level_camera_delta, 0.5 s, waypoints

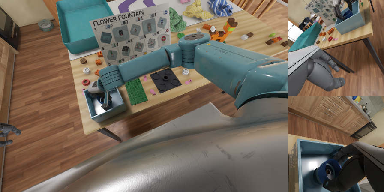R -199 493 247, 2 100 4, -93 1 36, 52, tips 16 13 124, 24 80 126, 7 79 125. L -515 469 58, 0 100 0, -44 0 -90, 10, tips 15 -29 124, 15 -64 126, 7 -43 74. Base. Camera 572, 0 89 46, 100 0 0

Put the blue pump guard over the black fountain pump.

R500513499501500500485t501516498i499492498m500491498 L501501500499500501501t500500500i500500500m500500500 B500500500
